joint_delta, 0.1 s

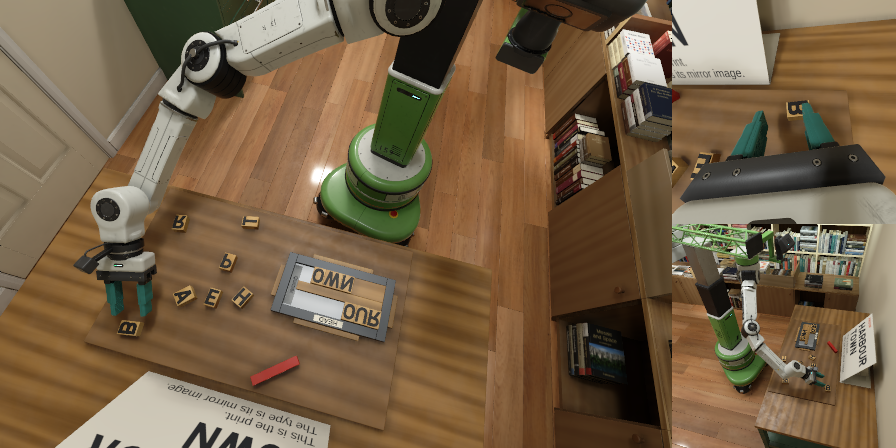R joints 64 67 -116 53 -21 27 -92, 964 -250 82, 70 37 -61, 47 -88 -1, 50. Torso joints 573. Base. Camera 862 155 794, -38 -16 -91, -49 87 6

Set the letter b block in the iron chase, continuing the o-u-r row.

R496492506480503482505501
